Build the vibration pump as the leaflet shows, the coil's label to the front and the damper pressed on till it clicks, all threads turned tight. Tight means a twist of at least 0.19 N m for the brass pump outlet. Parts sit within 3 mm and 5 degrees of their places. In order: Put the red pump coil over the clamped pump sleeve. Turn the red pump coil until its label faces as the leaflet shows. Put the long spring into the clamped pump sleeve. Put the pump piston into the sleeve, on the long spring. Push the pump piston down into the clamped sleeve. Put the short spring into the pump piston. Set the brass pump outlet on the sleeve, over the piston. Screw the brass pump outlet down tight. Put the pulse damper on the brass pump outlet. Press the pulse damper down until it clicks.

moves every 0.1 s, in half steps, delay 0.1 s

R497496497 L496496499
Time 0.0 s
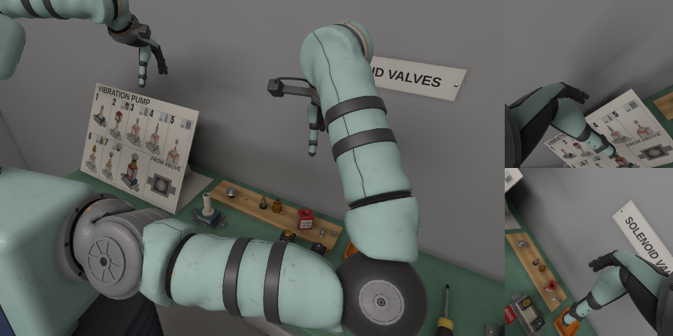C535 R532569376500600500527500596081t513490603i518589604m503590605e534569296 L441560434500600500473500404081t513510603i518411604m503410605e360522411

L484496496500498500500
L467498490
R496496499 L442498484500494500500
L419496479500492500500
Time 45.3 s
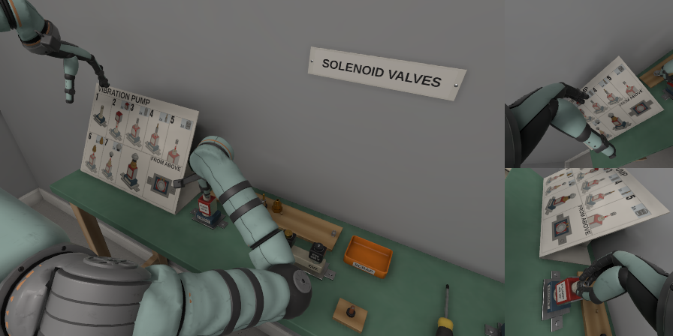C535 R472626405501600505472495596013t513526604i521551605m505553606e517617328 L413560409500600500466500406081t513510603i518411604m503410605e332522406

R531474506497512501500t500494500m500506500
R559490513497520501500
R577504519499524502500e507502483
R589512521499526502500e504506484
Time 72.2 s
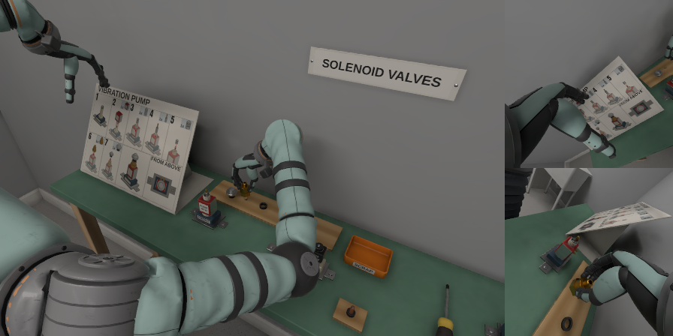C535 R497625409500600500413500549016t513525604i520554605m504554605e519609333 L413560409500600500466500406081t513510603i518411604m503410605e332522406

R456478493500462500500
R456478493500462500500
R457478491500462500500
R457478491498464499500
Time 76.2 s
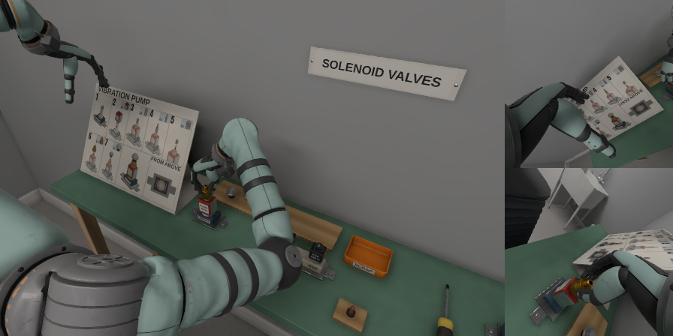C535 R472626405501600499414501552016t511525604i520554605m506555605e515615334 L413560409500600500466500406081t513510603i518411604m503410605e332522406

R501498498502604501500e510512471
R501498498500602500500
R501498498500602500500e502488508
R501498498500602500500
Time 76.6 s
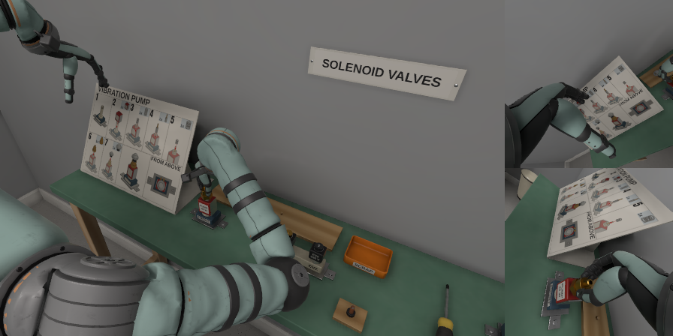C535 R472626405500600499475501597016t512525604i520554605m506555605e517615331 L413560409500600500466500406081t513510603i518411604m503410605e332522406

R501498498502604501500t503520493
R501498498502604501500e486456557
R498498499500602500500e490414570
R497496501500594500500e498356572
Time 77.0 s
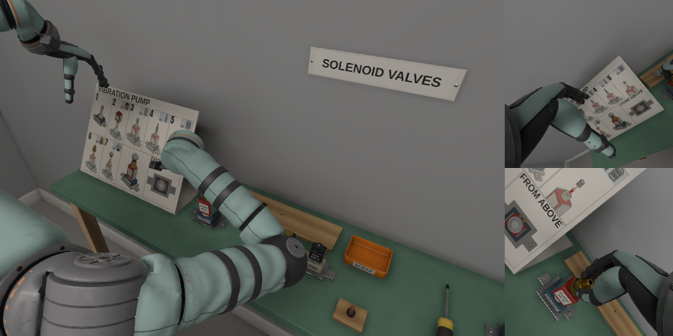C535 R472626406500600500551500586016t512525604i520554605m506555605e515603343 L413560409500600500466500406081t513510603i518411604m503410605e332522406

R501496498500560500500
R502496497500524500500
hold
hold
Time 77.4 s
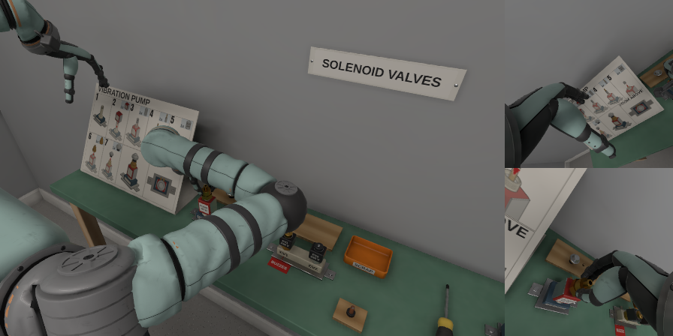C535 R472626406501600500578499562016t512525604i519553605m506554605e515588349 L412560410500600500466500406081t513510603i518411604m503410605e332522406

Rt503521492m499491496
hold
Rt501511497i499495499m500495498
Rt499500500i500499500m501500500e500492500
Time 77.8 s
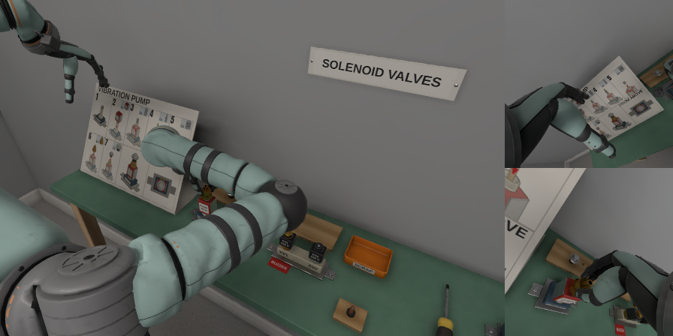C535 R472626406501600500578500562016t513525604i519553605m505554605e515588349 L413560409500600500466500406081t513510603i518411604m503410605e332522406

Rt500499500i500501500m500501500e502482501
R501496498500502500500t500499500i500501500m500501500
R499498497499476502500t500498500i500502500m500502500e513520482
R498498496499432502500t500498500i500503500m500503500
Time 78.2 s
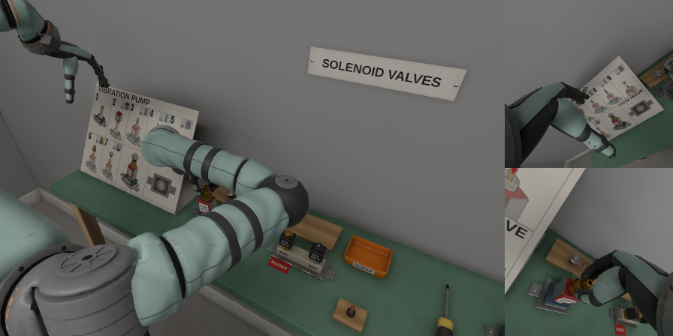C535 R472626406500600500577500564021t513522605i520555605m506556605e516587347 L413560409500600500466500406081t513510603i518411604m503410605e332522406

R500498496502402501500t500497500i500503500m500504500
R503498495502392501500
R502496497503390499500t500498500m500501500
R501496498503392499500i500501500e513542450
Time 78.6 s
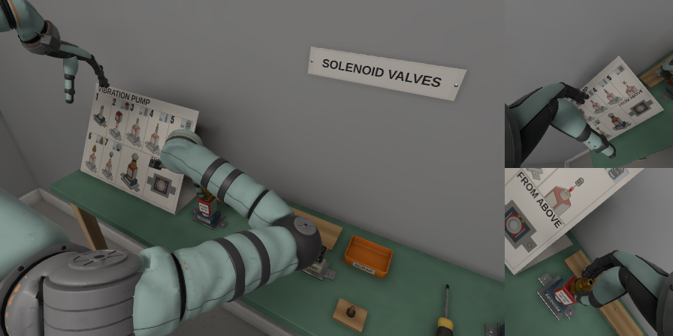C535 R472626405500600499515501599027t513520605i520558605m506560605e522602333 L413560409500600500466500406081t513510603i518411604m503410605e332522406

R500498500502392501500
R498498499500390500500i500501500
R498496499500390500500e487508515
R500496500502392501500
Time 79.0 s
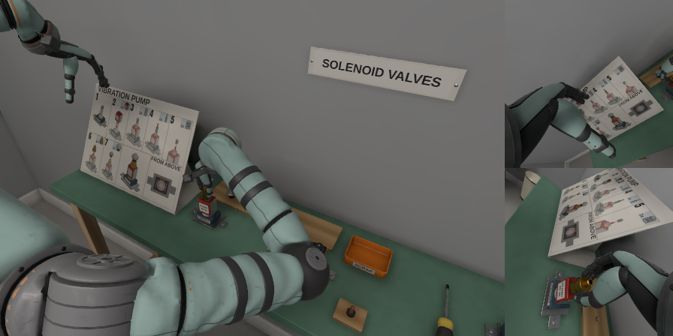C535 R472626405501600499438501578028t512519605i520559605m506560605e522606330 L413560409500600500466500406081t513510603i518411604m503410605e332522406

R501498498502392501500
R499498497500392500500e469478563
R498496499500390500500
R498496499501390498500
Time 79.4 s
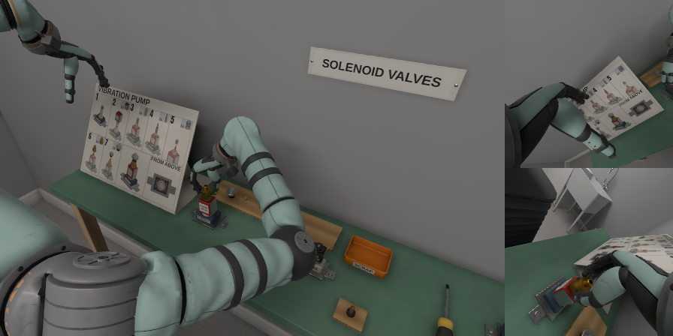C535 R473626405500600500400500508028t512519605i520559605m506560605e516602343 L413560409500600500466500406081t513510603i518411604m503410605e332522406

R498496499501416498500
R498496499501460498500
hold
hold
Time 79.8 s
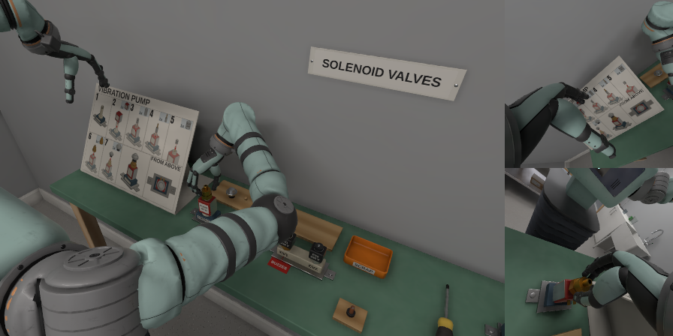C535 R472626406500600500409500459028t512519605i520559605m506560605e511596350 L412560410500600500466500406081t513510603i518411604m503410605e332522406

hold
hold
R498498496t500503500i500497500m499498500
Rt500506500i500495500m499495500
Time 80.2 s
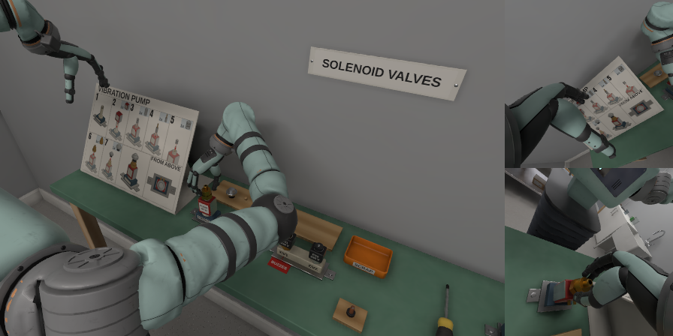C535 R472626406500600500408500460027t512519605i520559605m506559605e511596350 L413560409500600500466500406081t513510603i518411604m503410605e332522406

Ri500495500
R500496496500502500500t500505500i500495500m500495500
Rt500499500i500495500m500495500
R499498497500508500500t501504499i500498500m500499500
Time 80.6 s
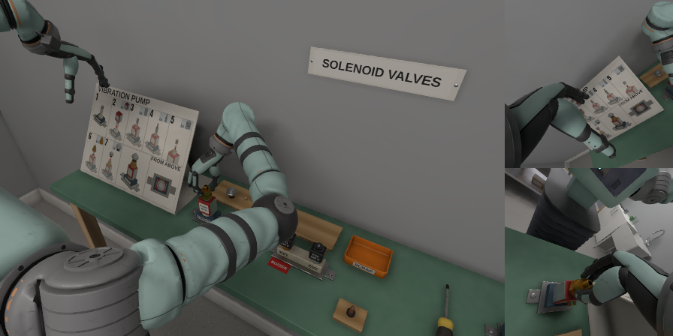C535 R472626405500600500408500460019t512522605i520554606m505555606e512596349 L413560409500600500466500406081t513510603i518411604m503410605e332522406

R499498497500546500500t502513496i499495498m500496498
R499498497500586500500t503522493i499492497m500492496e531542446
R500498496500604500500t503524492i499491497m500491496
R500496496502608501500i498491497
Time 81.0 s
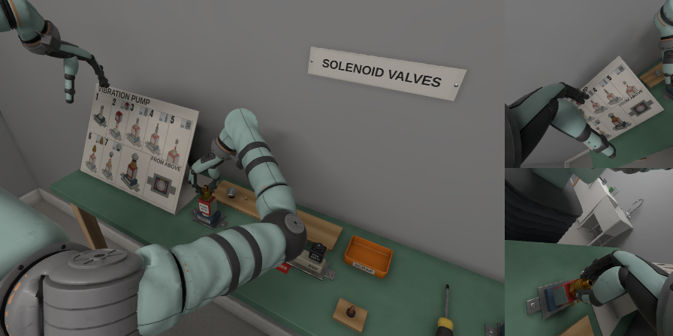C535 R472626405501600500401501513016t511525604i520552605m505554605e517603340 L413560409500600500466500406081t513510603i518411604m503410605e332522406

R499496497502610501500i498490497m500490496e530526439
R499496497502610501500t505521492
R498498499502608501500i498489496e517500466
R498498499500608500500
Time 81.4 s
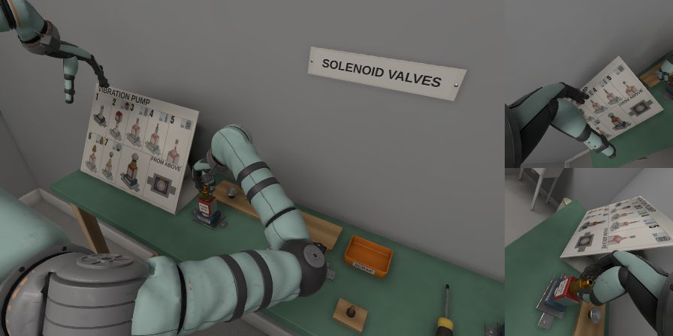C535 R472626405501600500443500582016t512525604i520553605m506554605e523605329 L413560409500600500466500406081t513510603i518411604m503410605e332522406

R497498498499608502500e501484510
R498498499500608500500
R498498499500608500500
R498496499500610500500
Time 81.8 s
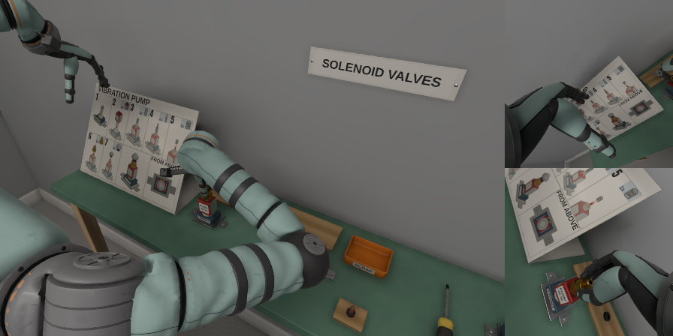C535 R472626405499600500522500598016t512525604i520553605m506554605e522600335 L413560409500600500466500406081t513510603i518411604m503410605e332522406

R498496499500610500500
R498498499499602497500
R500496500499562497500
R500496500499522497500
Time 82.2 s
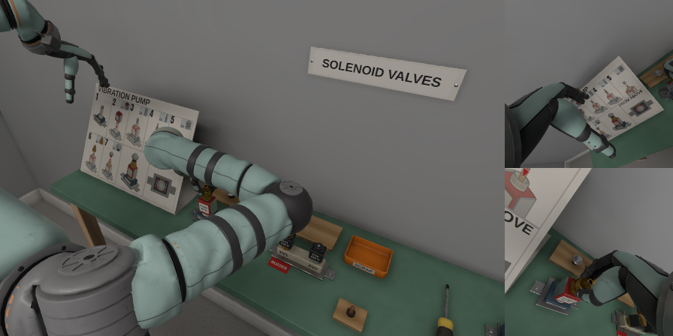C535 R472626406499600501578500562016t511525604i520553605m506554605e516584348 L413560409500600500466500406081t513510603i518411604m503410605e332522406

R501496498t506521492m499489495
hold
Rt504516495i498492498m499492497
Rt500506498i499497499m500498499
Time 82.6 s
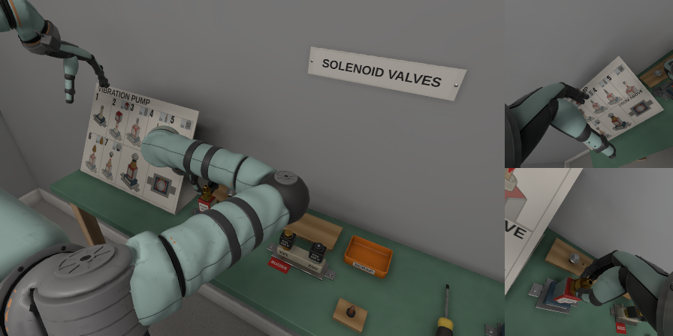C535 R472626406500600500579500561016t513525604i520553605m505554605e515583349 L413560409500600500466500406081t513510603i518411604m503410605e332522406

Rt498500500i500501500m501501500
Rt499499500m501502500
R499496497500494500500t499499500i500502500m500502500
R499496497500460500500t500499500i500502500m500503500e516558472
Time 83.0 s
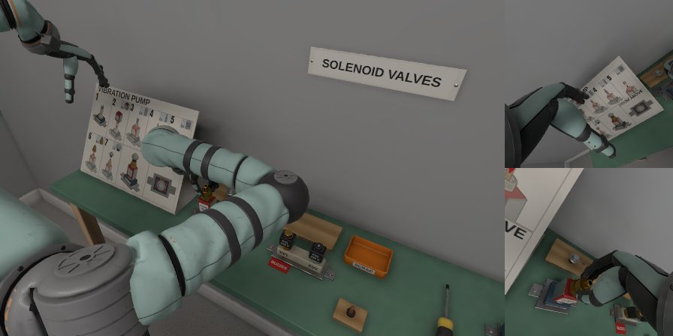C535 R472626406500600500578500562021t511522605i520555605m506556605e515584349 L413560409500600500466500406081t513510603i518411604m503410605e332522406

R499498497500424500500t500496500i500504500m500505500
R501498494500408500500t501496500i500504500
R503498495500404500500t501497500m500501500
R500498496502404501500t501499500
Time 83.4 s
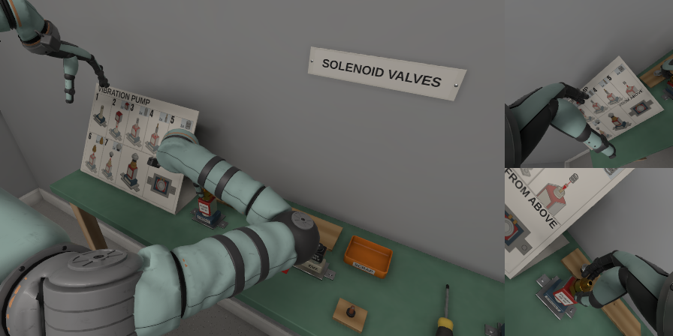C535 R472626406500600499526501597028t512519605i520559605m506561605e521600336 L413560409500600500466500406081t513510603i518411604m503410605e332522406

R499498497502404501500
R499498497501404498500e506526466
R499498497500404500500
R501498498502406501500e494512503
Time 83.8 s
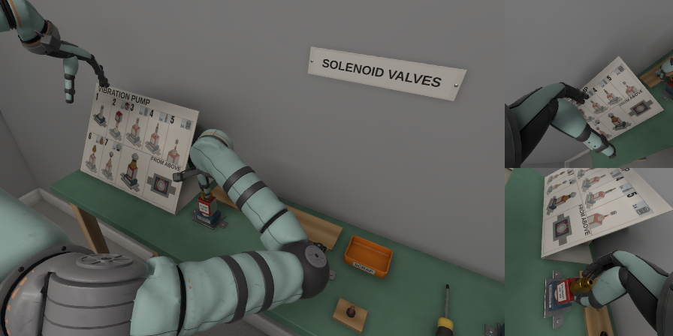C535 R472626405500600499455501589028t512519605i520559605m506560605e523606329 L413560409500600500466500406081t513510603i518411604m503410605e332522406

R500496500502406501500
R498496499500404500500e481498537
R499496497500404500500
R499498497500404500500
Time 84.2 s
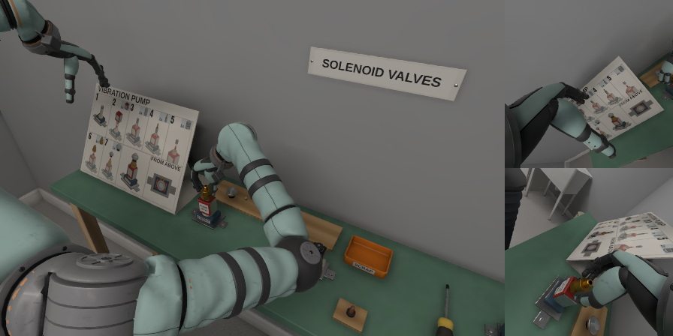C535 R472626405500600500411500545028t512519605i520559605m506560605e521606333 L413560409500600500466500406081t513510603i518411604m503410605e332522406

R498498499501404498500
R498496499501404498500
R498496499500412500500
R498496499500446500500
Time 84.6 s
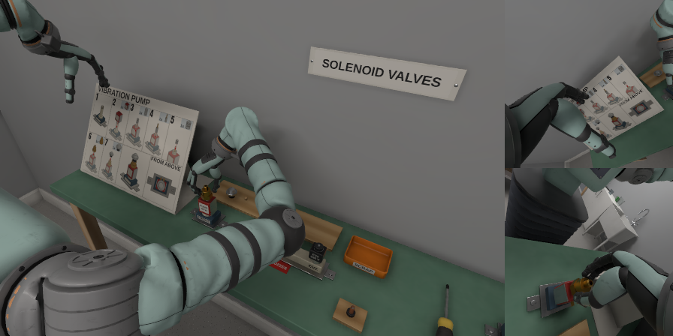C535 R472626406500600500405500468028t512519605i520559605m506560605e513598348 L413560409500600500466500406081t513510603i518411604m503410605e332522406

hold
R500496496501498498500
hold
R500498496500500500500
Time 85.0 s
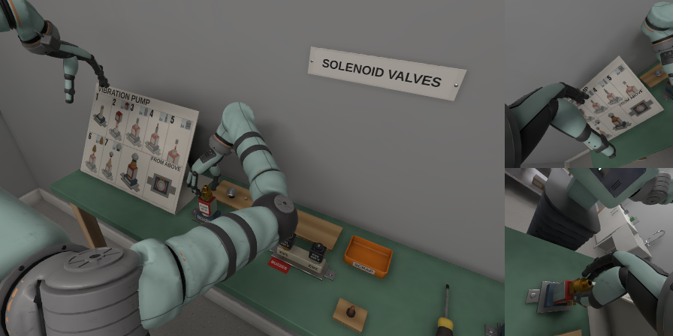C535 R472626405500600500408500460028t512519605i520559605m506560605e512596350 L413560409500600500466500406081t513510603i518411604m503410605e332522406

hold
Rt500506500i500495500m500495500
hold
Rt500505500i500495500m500495500
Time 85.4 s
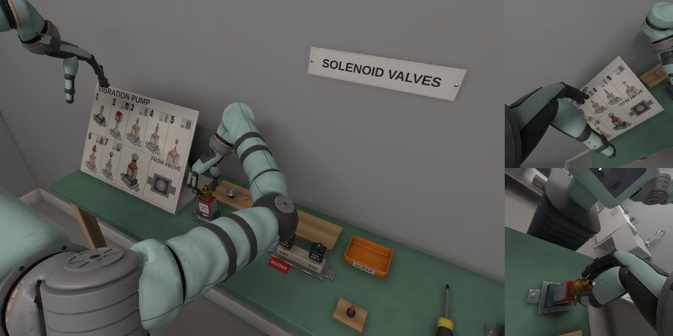C535 R472626405500600500409500460022t512522605i520556605m506556605e512596350 L413560409500600500466500406081t513510603i518411604m503410605e332522406

R498498496500502500500t501500500i500494500m500495500
Ri500494500m499500500
Rt500503500i500499500m499499500
R501498498500526500500t501512497i499497498m500496498e505518487
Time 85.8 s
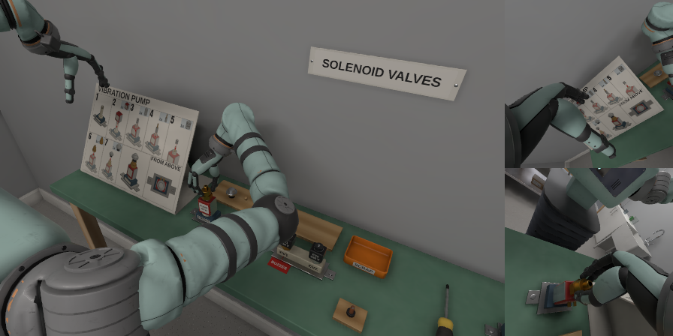C535 R472626405500600500408500460020t513521605i520552606m505554605e512596349 L413560409500600500466500406081t513510603i518411604m503410605e332522406

R501498498500568500500t501519494i499494497m500493497
R500498496500598500500t501515496i499494498
R500498496500608500500t502516495i498493498m499492497
R499496497502608501500t503517495i498492498m499491497e530530436
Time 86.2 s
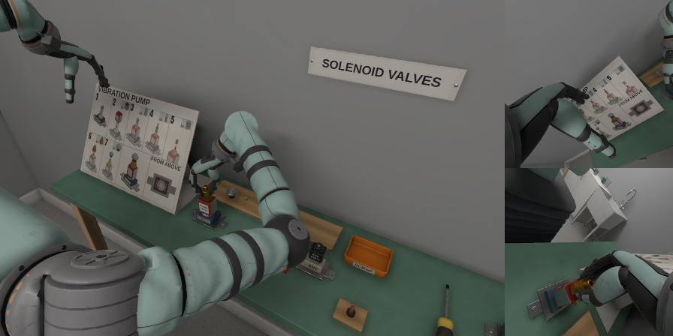C535 R472626405501600499401501514017t511524604i521552605m505555605e517602341 L413560409500600500466500406081t513510603i518411604m503410605e332522406

R498496499502608501500t503519494i498491497m499489496
R498498499502608501500t503521493i498490496m500488495e521506459
R499498497500608500500
R501498498500608500500e505488499
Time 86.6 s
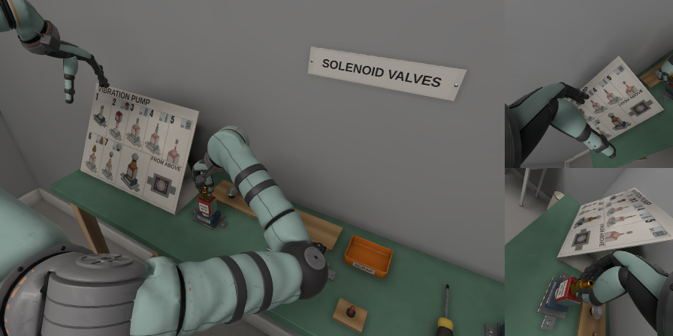C535 R472626405500600500443500582016t512525604i520552605m505554605e523606329 L413560409500600500466500406081t513510603i518411604m503410605e332522406

R501498498500608500500t503520493
R499496497500610500500
R501498498500610500500
R501498498501608498500
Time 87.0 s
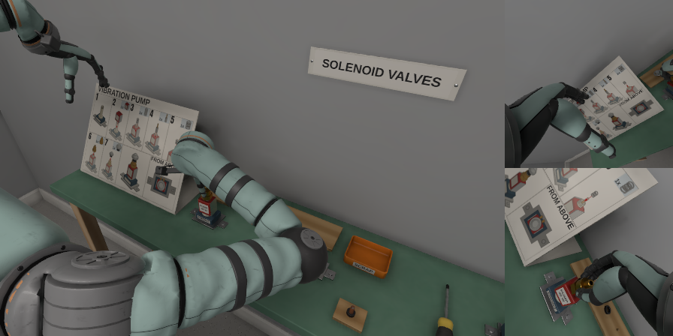C535 R472626406499600500532501595016t513525604i520553605m505555605e521598337 L413560410500600500466500406081t513510603i518411604m503410605e332522406

R499498497499608497500
R501496498499584497500
R502496497501542498500
R502496497500512500500t501517494i499491497m499490496
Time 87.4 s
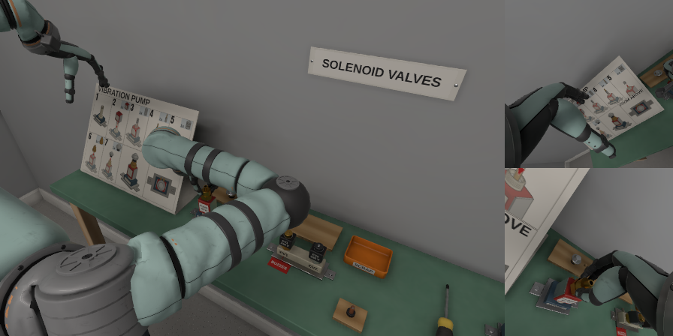C535 R472626406500600501579499561016t513525604i520553605m505554605e515584349 L412560410500600500466500406081t513510603i518411604m503410605e332522406

Rt500513496i499493498m499491497
Rt501516495i499492498m500490496
R500496496t500508498i499496499m500495498
Rt500501500i499500500m501500500
Rt500499500i500501500m500501500
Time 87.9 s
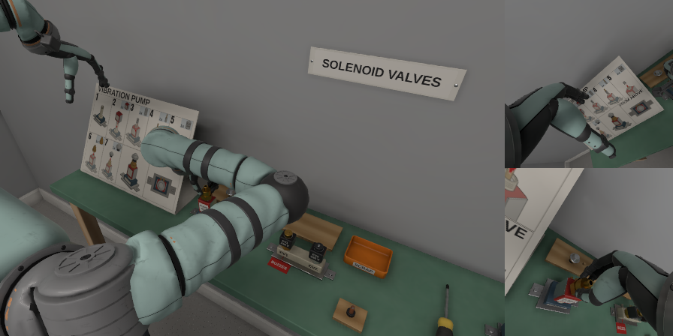C535 R472626406500600500579500561018t513524605i520554605m505555606e515583349 L413560410500600500466500406081t513510603i518411604m503410605e332522406

Rt500499500i500501500m500501500
R499496497500480500500t500498500i500502500m500502500e509538484
R499498497500440500500t500498500i500502500m500503500
R500498496500414500500t500496500i499504500m500504500
R503498495500406500500
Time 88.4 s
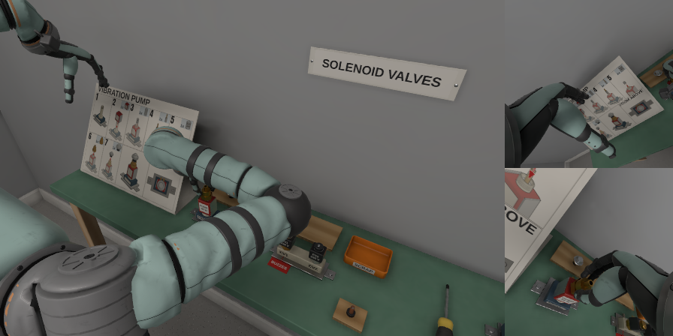C535 R472626406500600499558501581023t513521605i521556606m505558606e519596341 L412560409500600500466500406081t513510603i518411604m503410605e332522406

R502498497500404500500m500501500
R499498497503404499500
R499496497502404501500
R499496497502404501500e505522475
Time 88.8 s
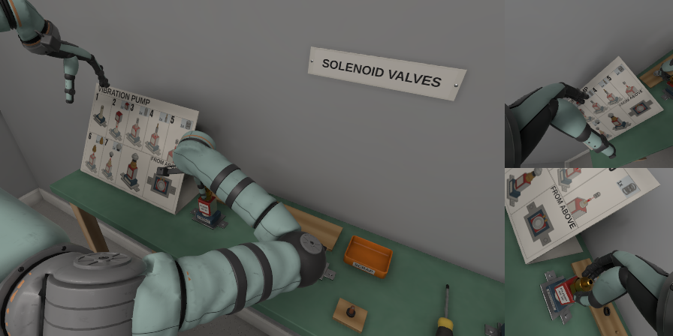C535 R472626405501600499490501599028t513519605i520559606m505560606e523604330 L413560409500600500466500406081t513510603i518411604m503410605e332522406

R498498499502404501500
R499498497500404500500e489510512
R501496498500404500500
R500498500500404500500
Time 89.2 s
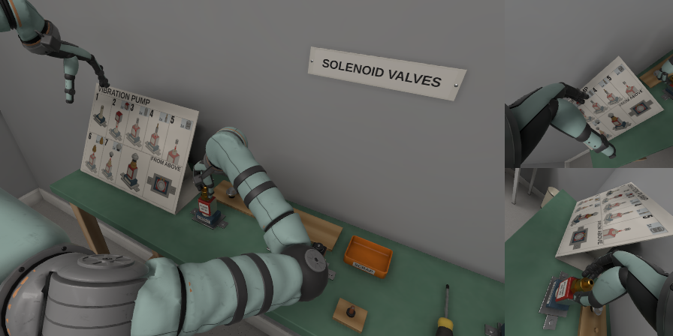C535 R472626405500600500426500568028t513519605i520559606m505560606e521606331 L413560409500600500466500406081t513510603i518411604m503410605e332522406

R498498499500404500500
R497496498500404500500e469480558
R499496497500406500500
R499496497501406498500
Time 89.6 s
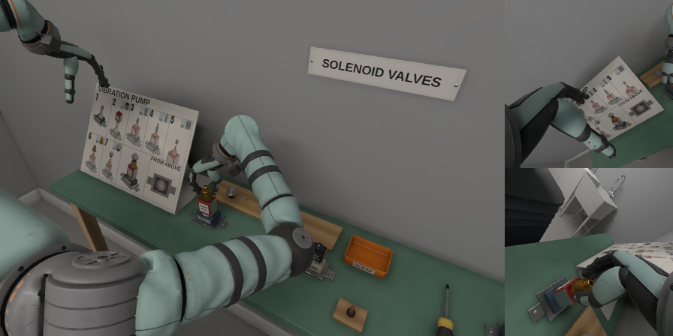C535 R472626405500600500400500501028t513519605i520559606m505560606e515602343 L413560409500600500466500406081t513510603i518411604m503410605e332522406

R498496499501426498500
R498496499500464500500
hold
hold
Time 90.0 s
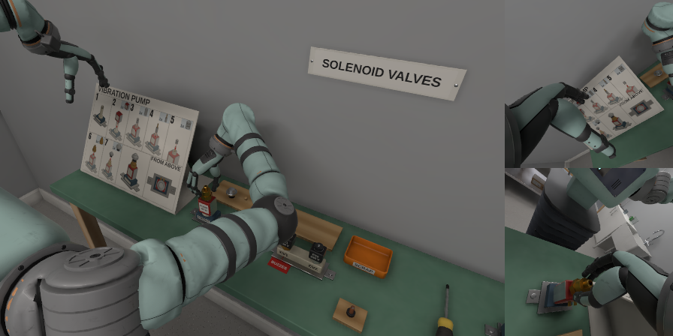C535 R472626405500600500409500459028t513519605i520559606m505560606e512597349 L413560410500600500466500406081t513510603i518411604m503410605e332522406

hold
R499498497
Rt500504500i500497500m500496500
Rt500506500i500494500m500494500
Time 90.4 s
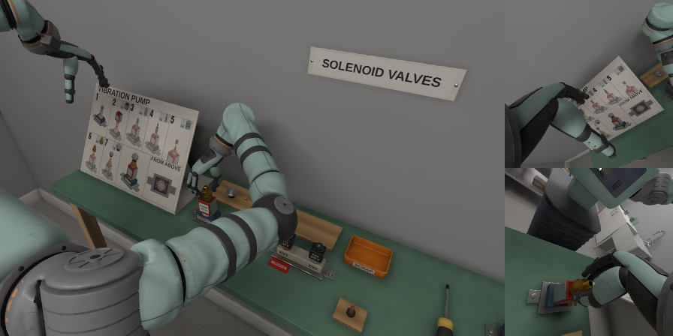C535 R472626405500600500409500459027t513519605i520559606m505559606e511597350 L413560409500600500466500406081t513510603i518411604m503410605e332522406

Rt499506500m500494500
R499498497500502500500t499501500i500494500m500494500
Ri500494500m500499500
Rt500503499i500499499m500498499
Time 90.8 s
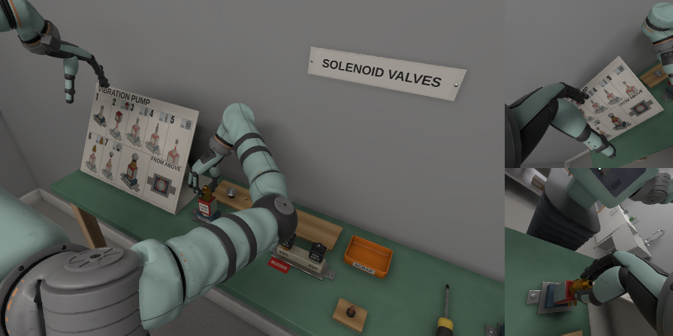C535 R472626405500600500408500460019t513521605i520552606m505554606e512597349 L413560409500600500466500406081t513510603i518411604m503410605e332522406

R499498497501508498500t501513497i499497498m500495497
R499498497501546498500t502520494i499493497m500491496
R500496496500586500500t502518495m500492497e532542444
R500496496502606501500
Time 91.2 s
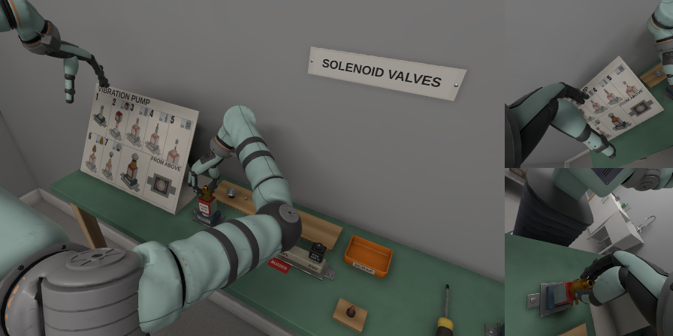C535 R472626405501600500400501493016t512524605i520552605m506553605e515601343 L413560410500600500466500406081t513510603i518411604m503410605e332522406

R500496496502610501500t503519494i498493498m499491497
R499496497502608501500t503521493i498491497m499489496
R499498497502608501500t504522492i498490497m499488495e523512451
R499498497501608503500
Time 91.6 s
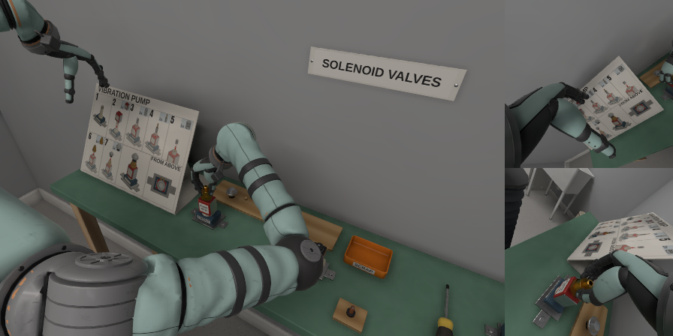C535 R472626405501600500427501569016t512525604i520552605m506554606e522606330 L413560409500600500466500406081t513510603i518411604m503410605e332522406

R499498497501610503500i498489496e510494487
R499498497500608500500
R499498497500610500500
R499496497500610500500e481468554
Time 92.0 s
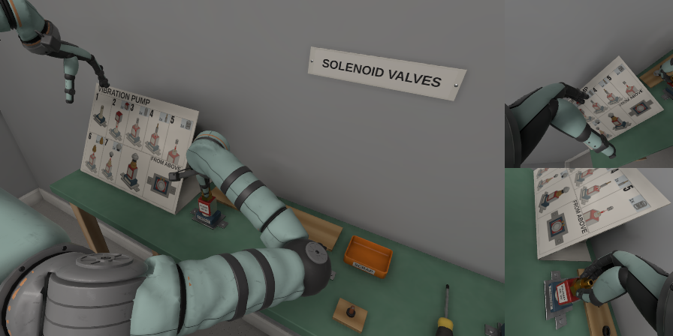C535 R472626405500600500501500600016t512525604i520553605m505554606e523602332 L413560409500600500466500406081t513510603i518411604m503410605e332522406

R499498497500610500500
R499498497499608497500
R499496497499602497500
R499496497501564498500
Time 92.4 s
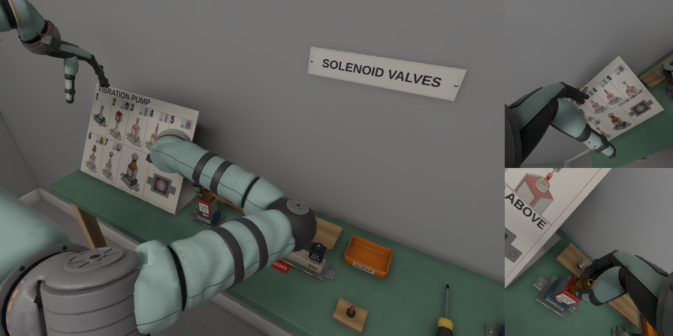C535 R472626406499600500573500569016t513525604i520553605m505554606e517588347 L413560409500600500466500406081t513510603i518411604m503410605e332522406

hold
R500496496498504499500
hold
hold
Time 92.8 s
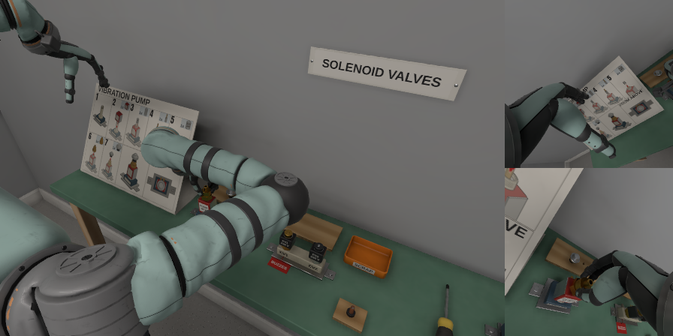C535 R472626406500600500579500561016t513525604i520553605m505554606e515584349 L413560409500600500466500406081t513510603i518411604m503410605e332522406

Rt503516495i498491497m499490496
Rt501505499i499497499m500497499
Rt500499500i500501500m500501500
R499496497500494500500t500499500i500501500
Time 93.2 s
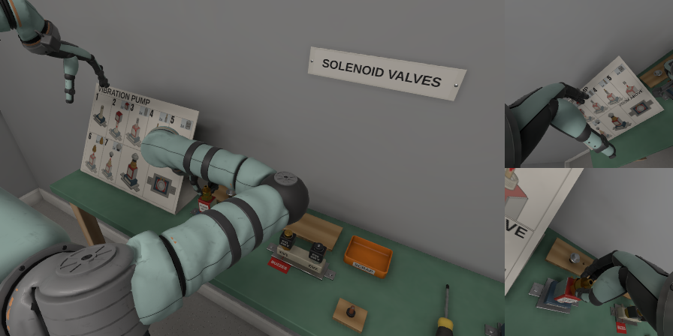C535 R472626406500600500579500561018t513524605i520554606m505555606e515584349 L413560409500600500466500406081t513510603i518411604m503410605e332522406

R499496497500460500500t500498500i500501500m500502500e517542471
R500498496500424500500t500498500i500502500m500502500
R500498496500408500500t500495500i500505500m500504500
R500498496500406500500t500496500m500503499
